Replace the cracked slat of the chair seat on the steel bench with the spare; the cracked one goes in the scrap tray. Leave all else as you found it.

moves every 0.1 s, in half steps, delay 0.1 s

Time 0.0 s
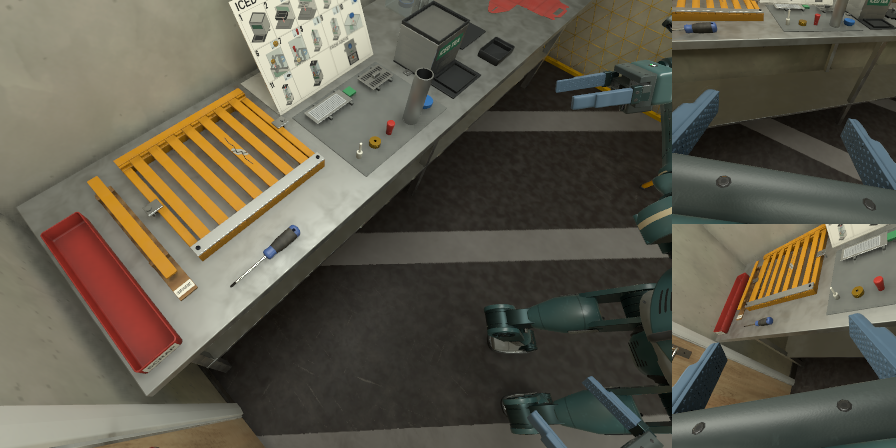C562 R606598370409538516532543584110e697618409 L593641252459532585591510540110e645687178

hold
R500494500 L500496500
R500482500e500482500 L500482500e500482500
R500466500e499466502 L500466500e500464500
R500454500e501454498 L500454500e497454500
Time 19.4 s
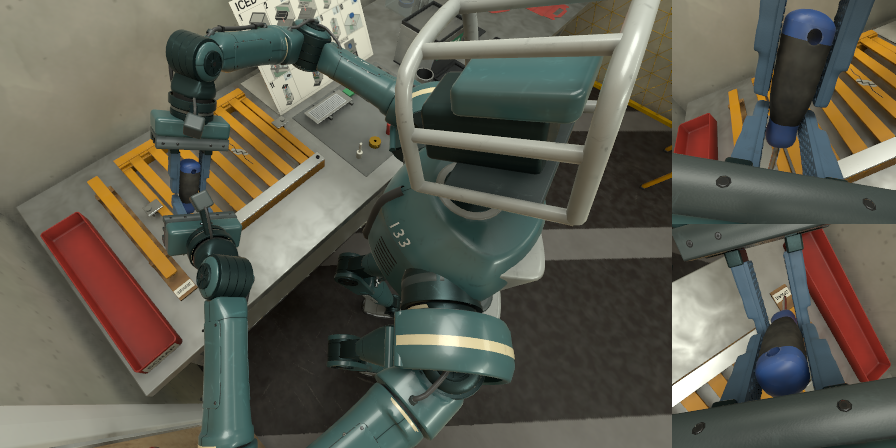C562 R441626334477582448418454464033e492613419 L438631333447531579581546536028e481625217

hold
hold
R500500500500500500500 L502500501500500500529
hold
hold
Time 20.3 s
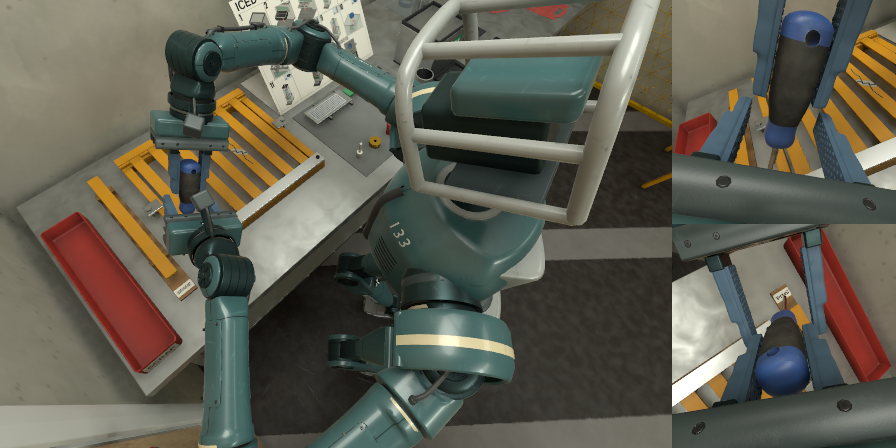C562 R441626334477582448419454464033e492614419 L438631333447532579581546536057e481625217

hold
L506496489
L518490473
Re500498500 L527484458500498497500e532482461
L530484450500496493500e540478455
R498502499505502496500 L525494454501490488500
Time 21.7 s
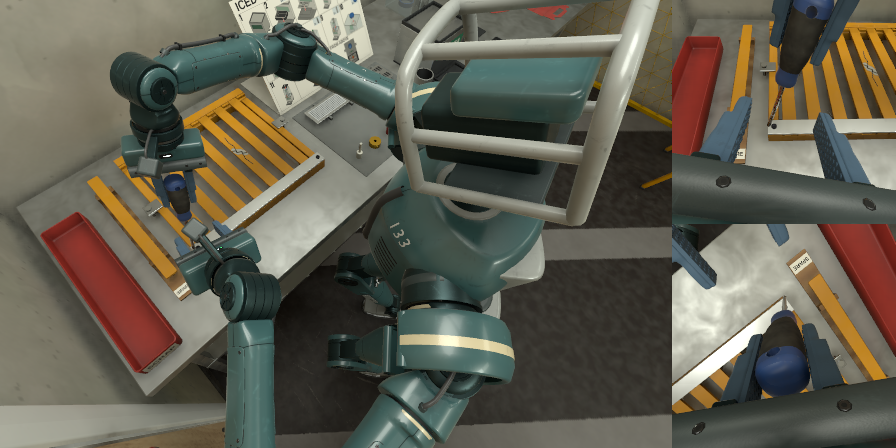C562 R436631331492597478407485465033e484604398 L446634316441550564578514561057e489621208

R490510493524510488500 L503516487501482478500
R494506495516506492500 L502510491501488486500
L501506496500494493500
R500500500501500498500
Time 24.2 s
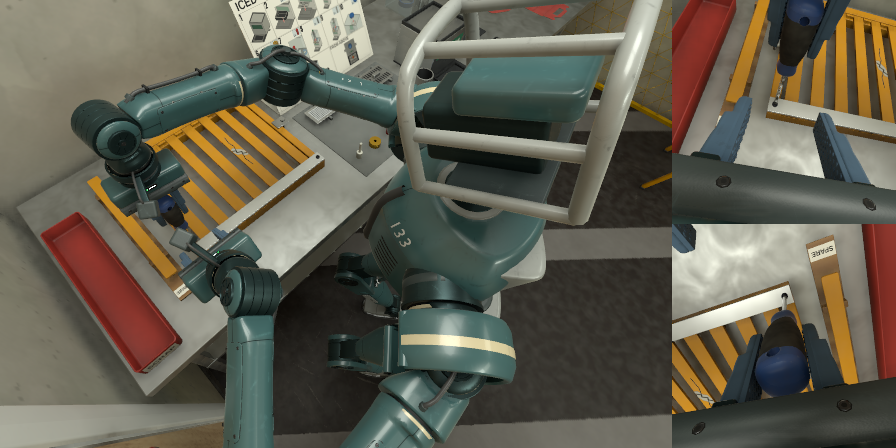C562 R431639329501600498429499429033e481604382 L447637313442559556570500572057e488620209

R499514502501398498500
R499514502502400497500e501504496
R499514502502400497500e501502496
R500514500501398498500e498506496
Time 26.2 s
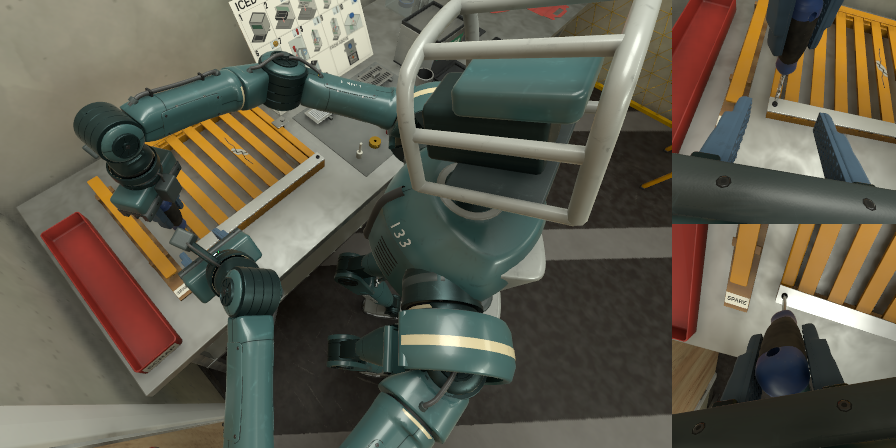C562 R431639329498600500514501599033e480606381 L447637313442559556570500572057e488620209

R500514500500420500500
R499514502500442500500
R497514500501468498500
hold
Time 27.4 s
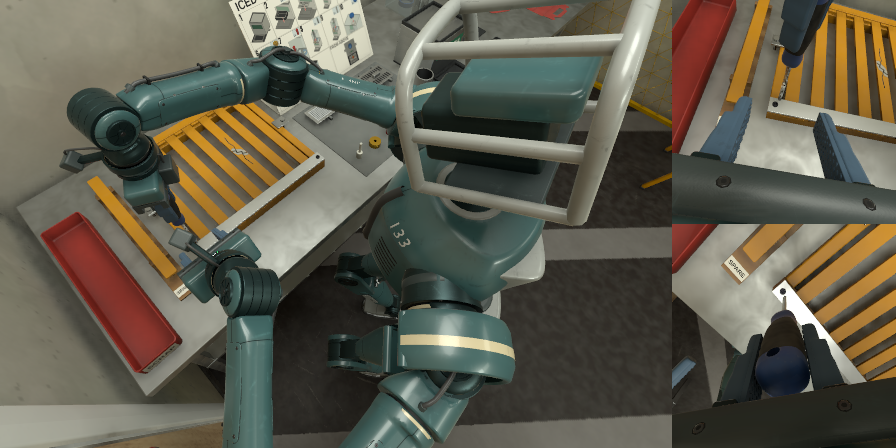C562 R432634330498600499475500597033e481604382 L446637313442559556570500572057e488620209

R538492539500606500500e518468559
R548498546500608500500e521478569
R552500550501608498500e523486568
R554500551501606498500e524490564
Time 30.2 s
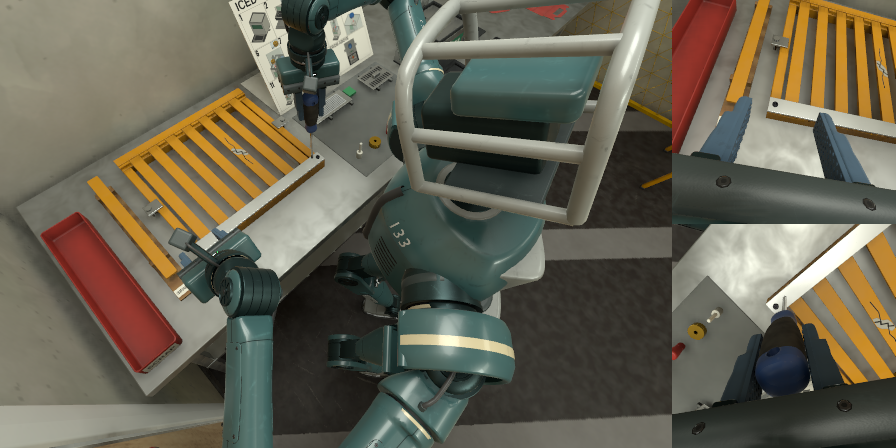C562 R493633389501600498405500468033e538595447 L446637313442559556570500572057e488620209

R518518536
R506518512
R500514500501500498500
R498510499
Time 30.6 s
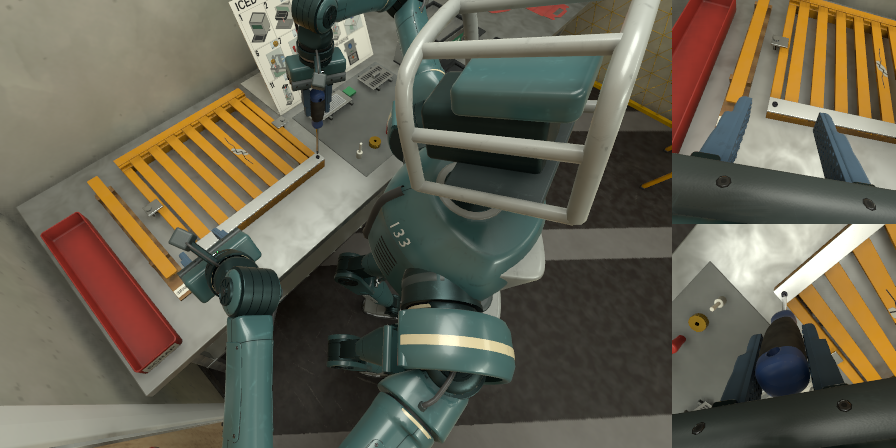C562 R497636395500600498405500468033e544601450 L447637313442559556570500572057e488620209

hold
hold
hold
R501500498
R501504498
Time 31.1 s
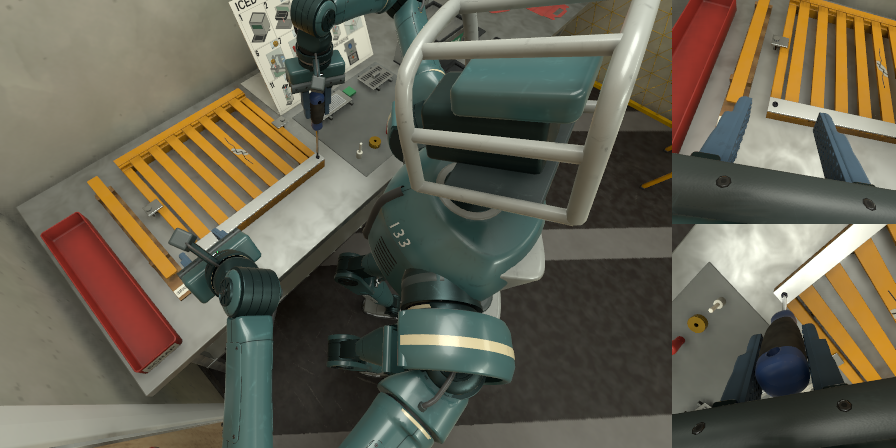C562 R496638395501600498405500468033e544602450 L446637313442559556570500572057e488620209

R500510500
R500514500500496500500
R500512500500478500500
R500512500498454499500
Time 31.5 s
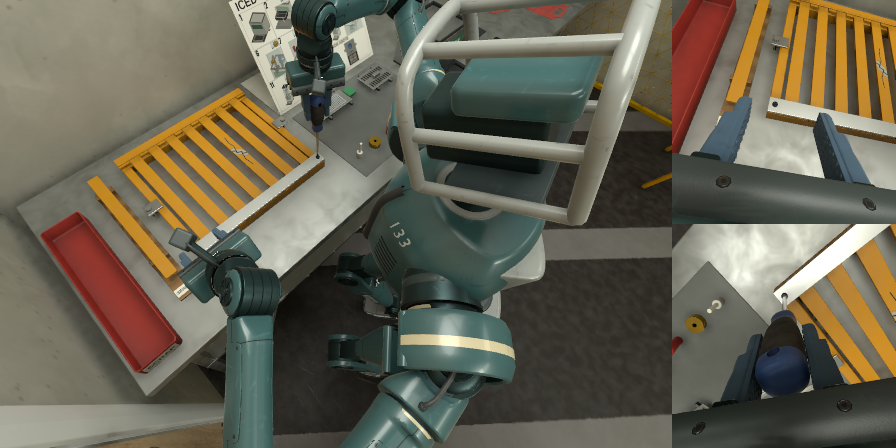C562 R496639395501600498406500465033e544602451 L447637313442559556570500572057e488620209

R500512500498428499500
R502512501498408499500e499506502
R502510501498398499500e500500500
R502510501498396499500
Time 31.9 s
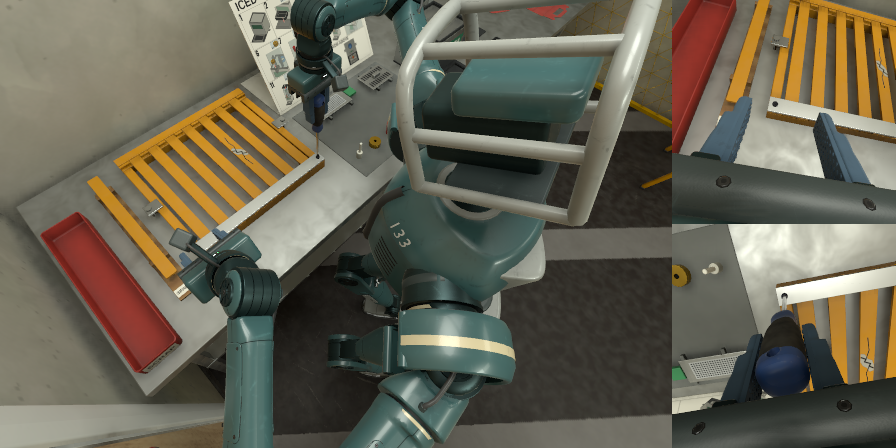C562 R497639395502600499440500420033e543603451 L447637313442559556570500572057e488620209

R500510500498394499500
R500510500500394497500
R500510500500396500500
R500510503498396499500e500504500
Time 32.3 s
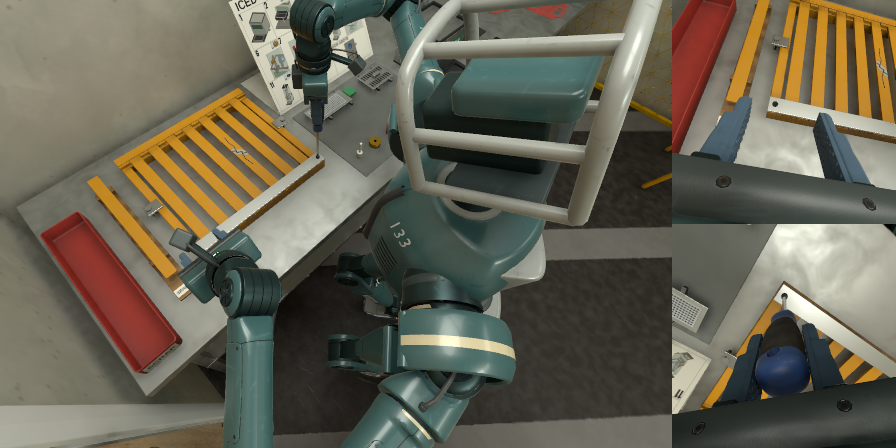C562 R496639395502600501514500401033e542603451 L447637313442559556570500572057e488620209

R500510503498394499500e502504501
R499510502500396500500e499506502
R499510502500396500500e497508500
R499510502500396500500e499508502
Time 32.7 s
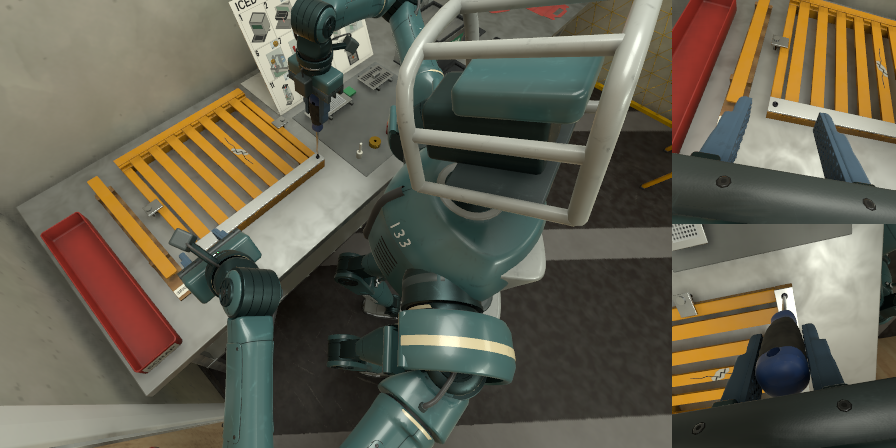C562 R496639395501600502580500440033e541604451 L447637313442559556570500572057e488620209

R499510502500394500500e499508502
R499510502500394500500e500510503
R499510502500396500500e500512503
R499510502500396500500e502512504
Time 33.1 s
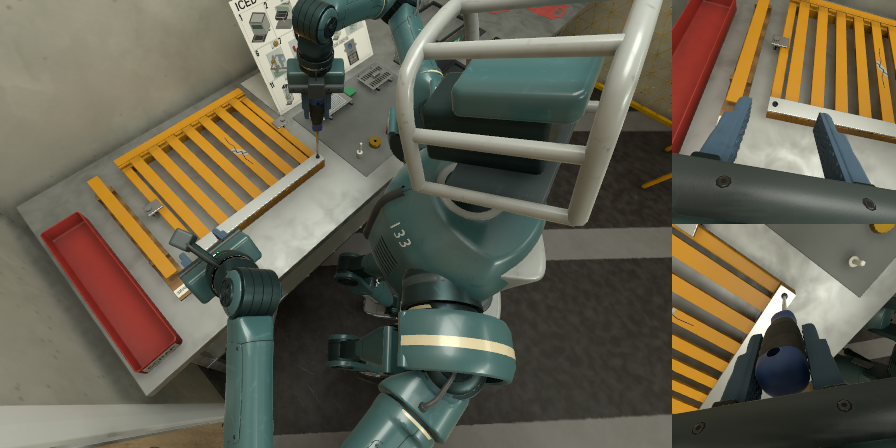C562 R496639395500600502599500514033e541605451 L447637313442559556570500572057e488620209

R499510502500396500500e505508504
R499510502499396502500e506508502
R500510500499394502500
R500510500500394500500
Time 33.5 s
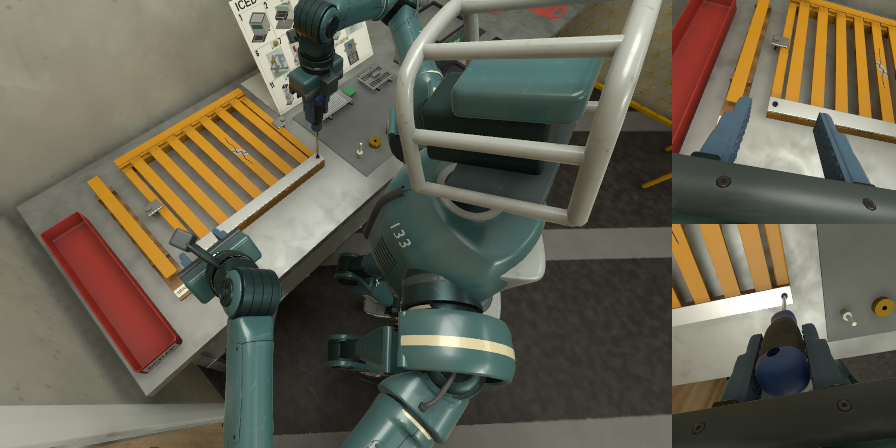C562 R496639395498600501561500580033e541607451 L447637313442559556570500572057e488620209

R497510500500396500500
R497510500500396500500
R499510502497396500500e508508503
R500510500497400500500e509502502
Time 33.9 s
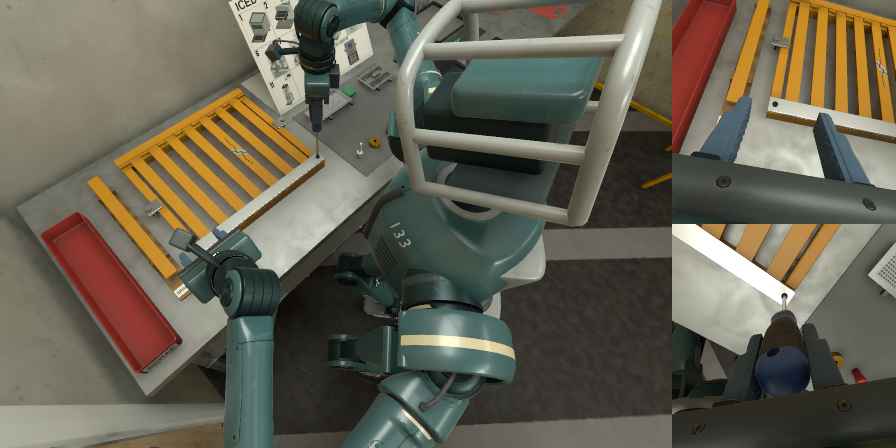C562 R496639395498600500487500599033e540608451 L447637313442559556570500572057e488620209

R500510500499418502500e504504501
R498510499500440500500
R497510500498466499500
hold
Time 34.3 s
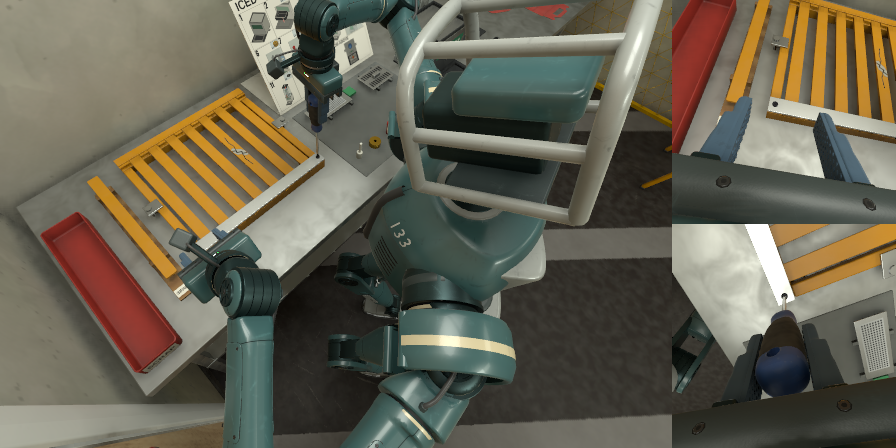C562 R496639395499600499438500578033e541609452 L447637313442559556570500572057e488620209

R500510500499498502500
hold
R500508500 L501502506500500500483
R498494499 L505508526
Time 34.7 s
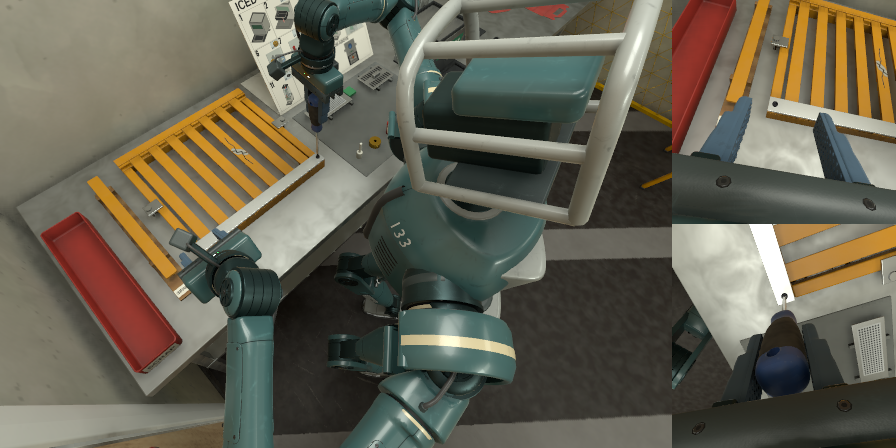C562 R496639395499600499436500577033e541609452 L447637313442559556570500572057e488620209

R498480499500502500500 L513516553498500499500e460498545
R499474502500520500500 L519524577e444496573
R502478501500542500500 L522528593e439500589
R500482500500568500500 L526530598498500499500
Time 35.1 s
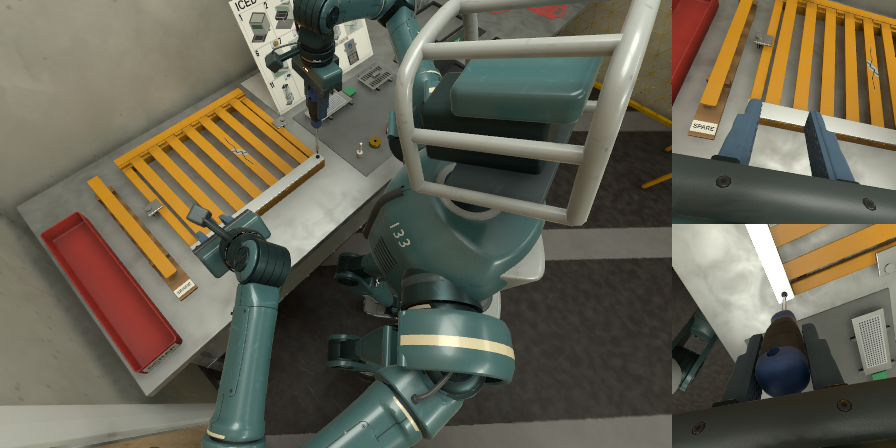C562 R496635395498600499444500583033e540607451 L450641326442560556570500572040e480620219

R500482500500586500500 L526530598
R499488502500594500500 L526530598
R499494502502596501500e504486498 L526532598e472510609
R496498499502596501500 L526530598498502499500
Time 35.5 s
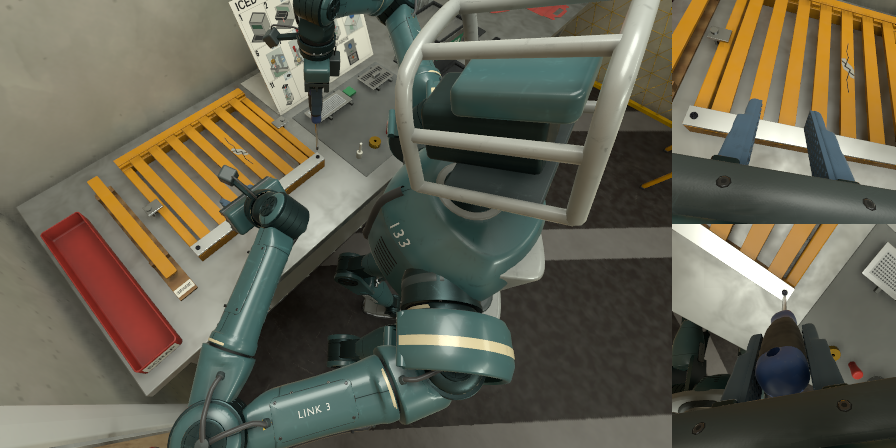C562 R496632395498600500506500600033e539606451 L455648348443560556570500572040e469622242

R493500500500596500500 L526530598
R490500500500596500500 L526532598
R488500499502594501500e495486496 L526528595
R491500498502576501500e496486495 L521524579
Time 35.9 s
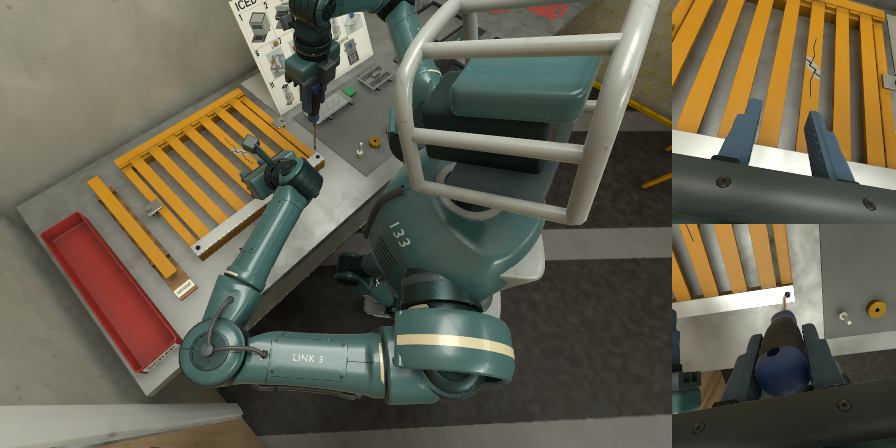C562 R494632395498600501571500571033e539603450 L461655370444562555570500571040e466625266

R493500500500554500500e498490496 L515518557500500500500
R496500499500530500500 L507508530
hold
hold
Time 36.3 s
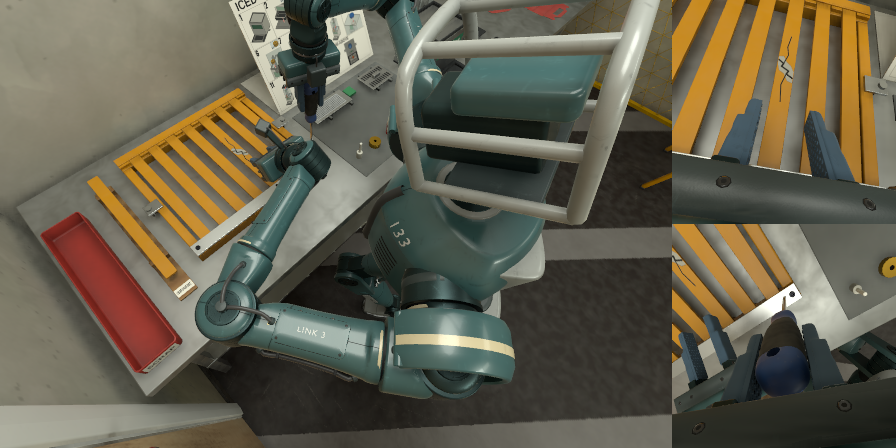C562 R493632395499600502591500542033e538601449 L463658381444562555570500571040e468627280

hold
R512508501
R522516501
R517520501
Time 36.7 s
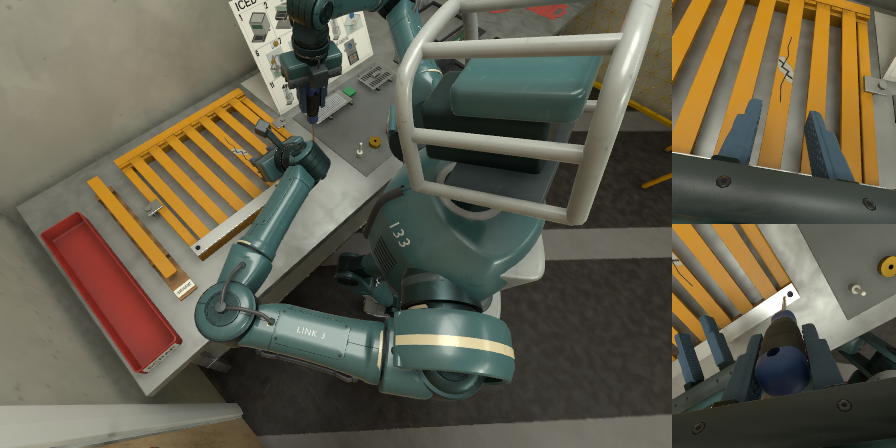C562 R495633395499600502591500542033e539602449 L463658380444562555570500571040e468627280

R507518500
R501514498
R500510500 L500502500
R500506500
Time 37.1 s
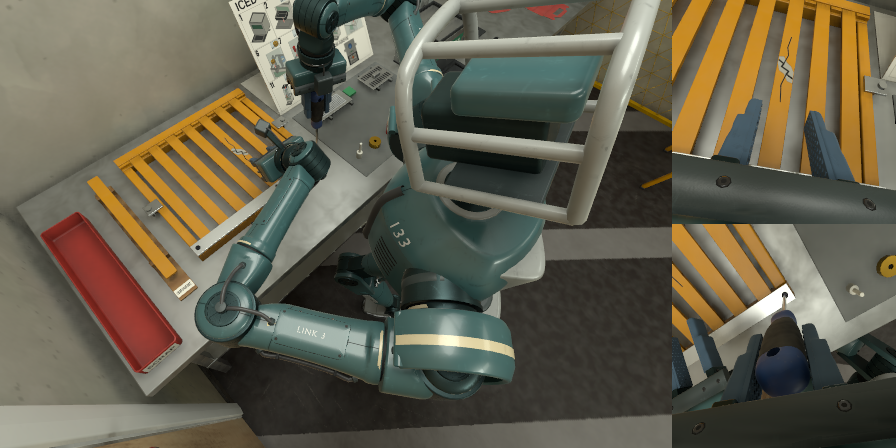C562 R496637395499600502591500542033e541604450 L463658380444562555570500571040e468627280

hold
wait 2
R500500500
R502502501
R502508501
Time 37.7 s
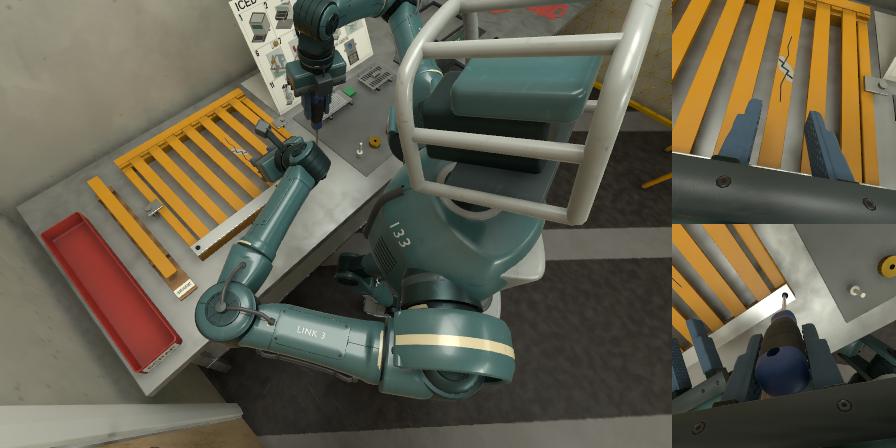C562 R496638395499600502591500542033e541604451 L463658380444562555570500571040e468627280

R500514500500496500500 L499502502
R500512500498478499500 L491516508
R499510502500456500500 L481534518
R499512502498432499500 L472546527501500498500
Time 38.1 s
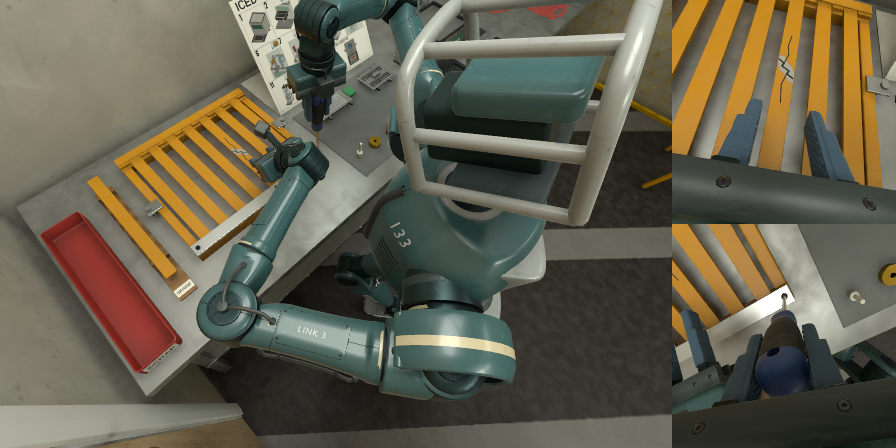C562 R497639395498600502585500553033e541605451 L462660382444562555570500571040e468628280

R498510499498410499500 L470552530e507522518
R498508499500402500500 L473550529
R500508500500400500500e506504502 L476544525
R500508500498398499500 L482536517
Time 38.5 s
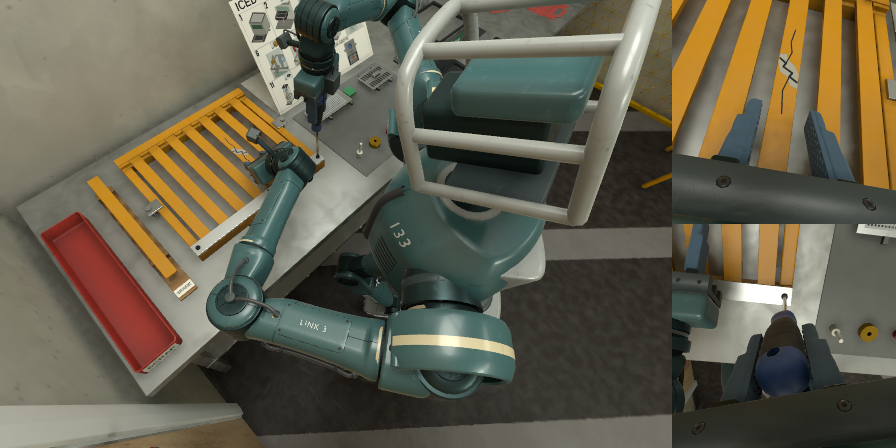C562 R496639395498600501535500594033e541607451 L456671388444562555570499571040e469633284

R500508500498398499500 L486528512
R500508500498400499500 L492526511
R500508500498404499500 L493524510500500500461
R500508500498420499500 L495514506
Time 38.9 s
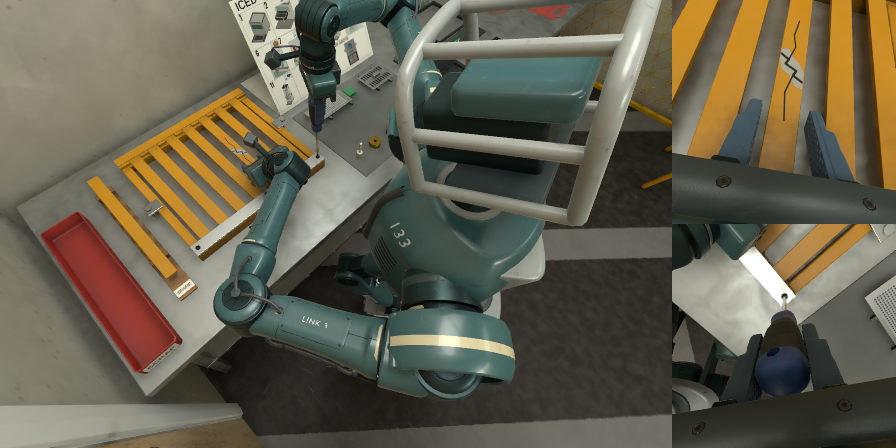C562 R496639395498600500462500592033e541608451 L453678390444562555570499571040e471637286

R500508500498442499500e506500502
R500508500498468499500e506500502
hold
hold
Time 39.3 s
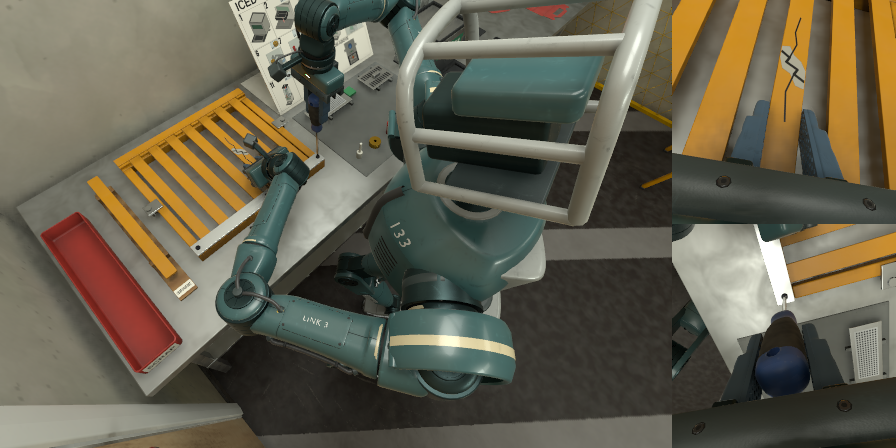C562 R496639395498600499432500573033e541608452 L453679391444562555570499571027e471638287

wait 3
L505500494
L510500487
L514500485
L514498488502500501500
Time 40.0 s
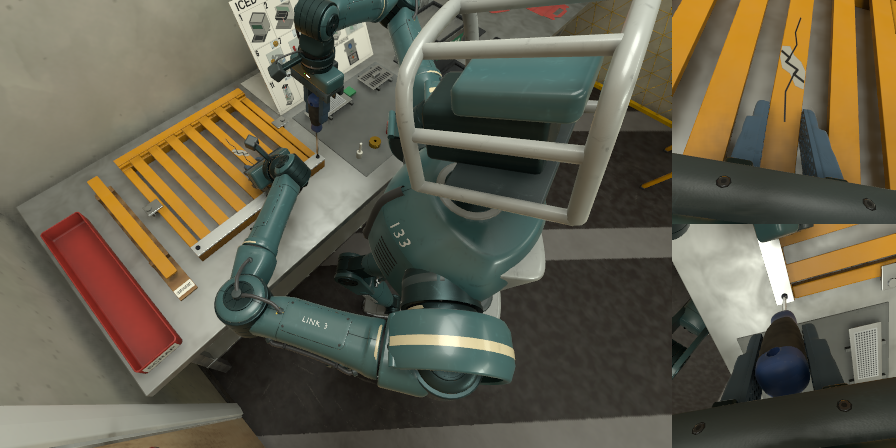C562 R496639395498600499432500573033e541608452 L454679390444562555570499571027e471638286

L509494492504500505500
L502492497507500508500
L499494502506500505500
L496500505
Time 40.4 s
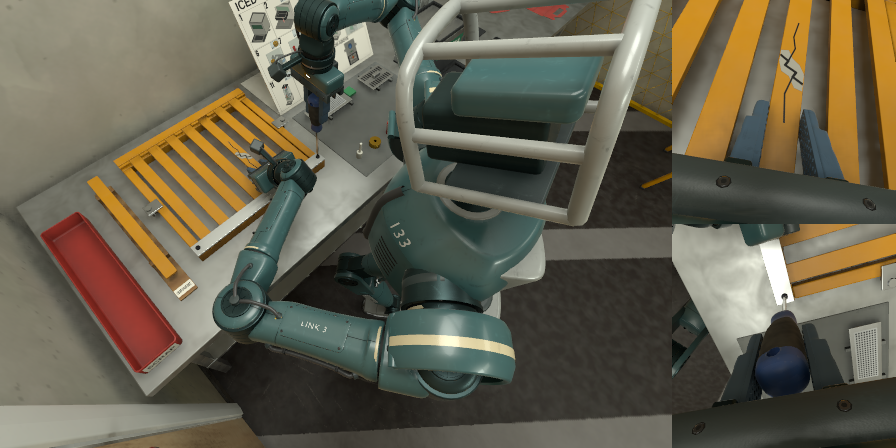C562 R496639395498600499431500573033e541608452 L456678388442558557570500571028e470639284

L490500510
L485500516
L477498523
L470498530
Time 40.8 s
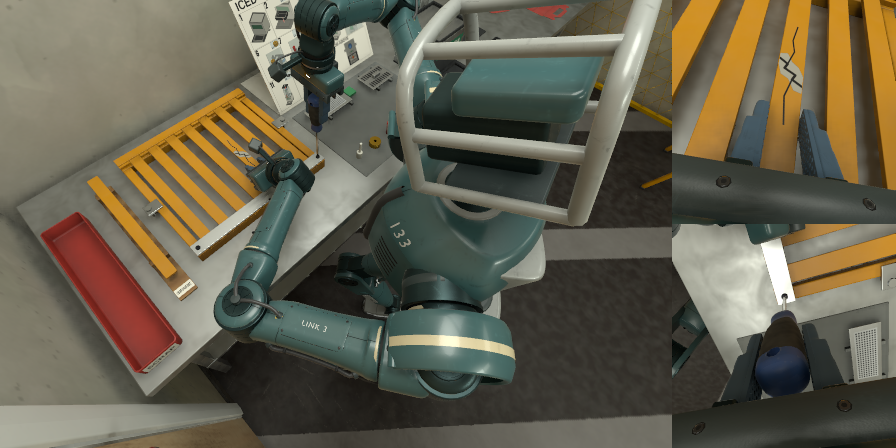C562 R496639395498600499431500573033e541608452 L454677390442557558570499571028e471639285

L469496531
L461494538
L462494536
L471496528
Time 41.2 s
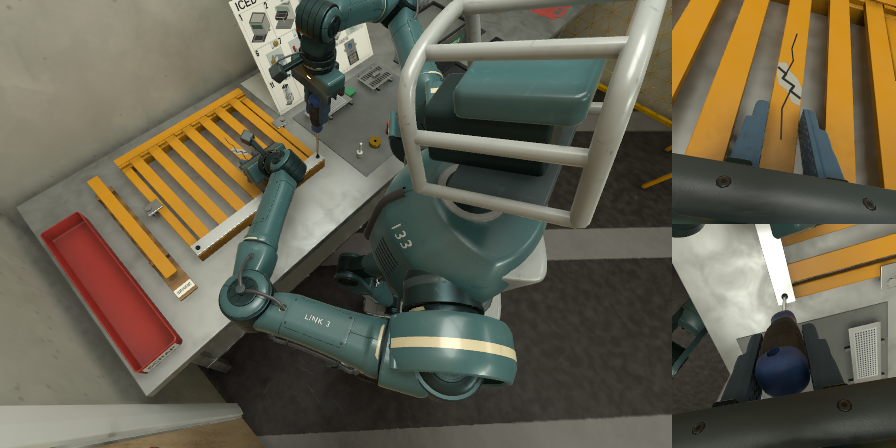C562 R497639395498600500431499573033e541608451 L450677394443559556570499572028e472638289

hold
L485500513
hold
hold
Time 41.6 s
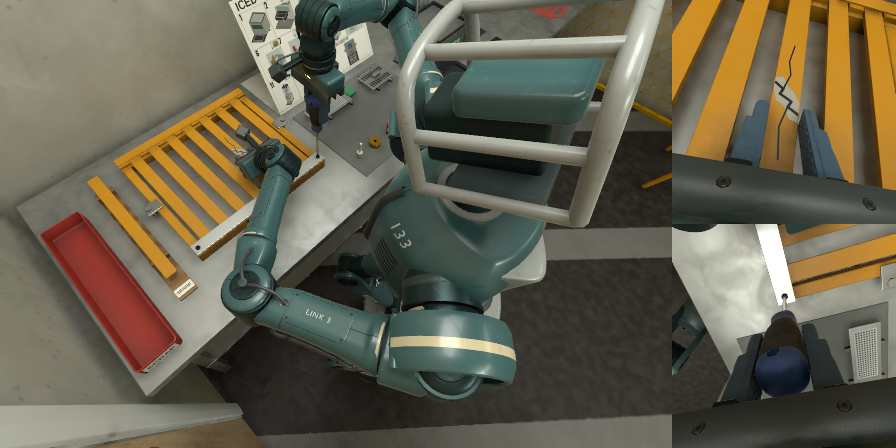C562 R497639395498600499431499573033e541608451 L447677396443559557570499571028e473638291

L494500505502500501500e499492502
L497502500501500498512
L500502500
L501502498
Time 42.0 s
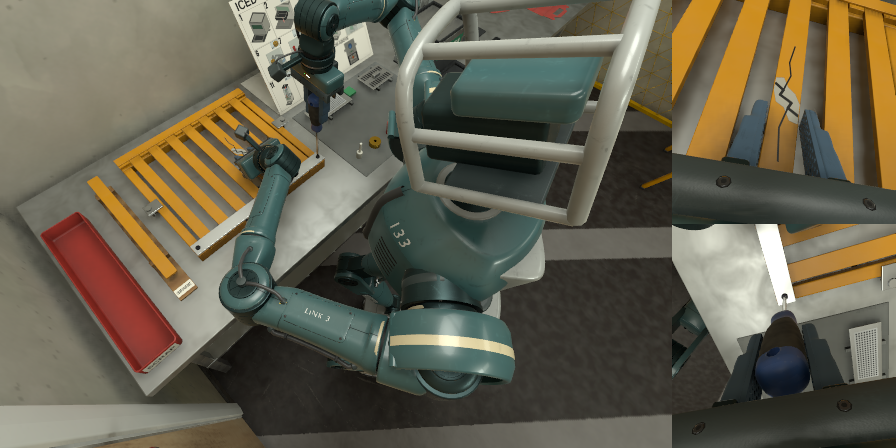C562 R496639395499600499431500573033e541608452 L447677396443559557570498571035e472637291

R500508500500500500500
L501502498
L510506490498500499500
L520510480496500499500
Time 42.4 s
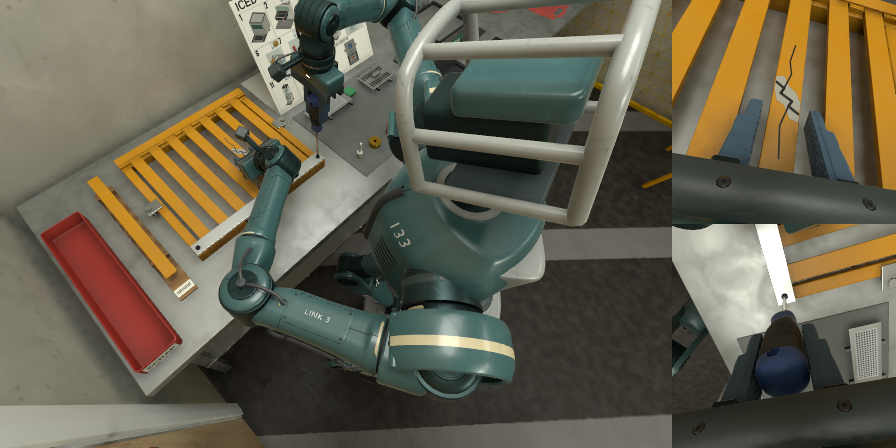C562 R496639395498600499431500573033e541608452 L448677396443559557570498571039e472637290

L523512477494500498500
L520510477
L513506487
hold
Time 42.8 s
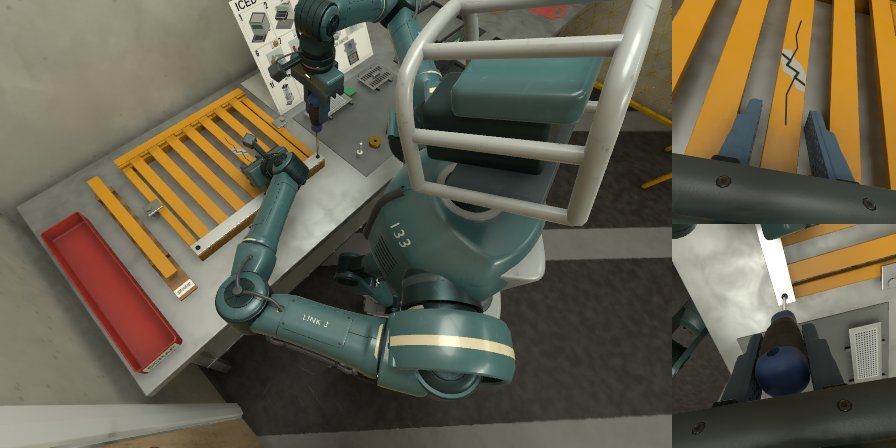C562 R496639395498600499431500573033e541608451 L452679391444561556570500571039e471637287

L500502500498500499500
L500502500498500499461
hold
L499500502
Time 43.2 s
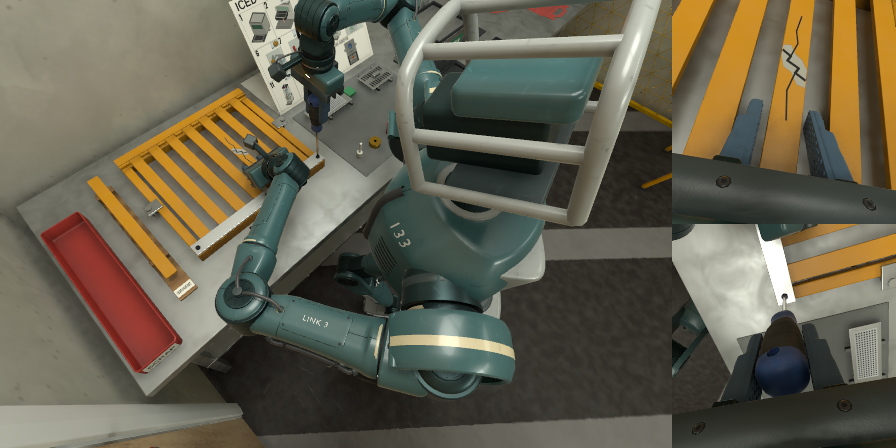C562 R496639395498600499431500573033e541608451 L453679391444562555570500571033e471638287

hold
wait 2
L504500495
L508500489
L514500485
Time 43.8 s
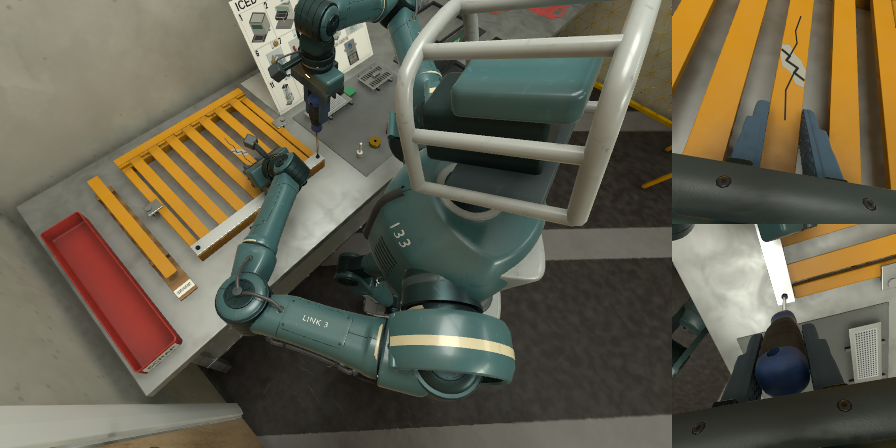C562 R496639395498600499431500573033e541608451 L453679390444562555570500571027e471638287

L514500485
L511498488502500501500
L508496493503500502500
L504496498505500504500
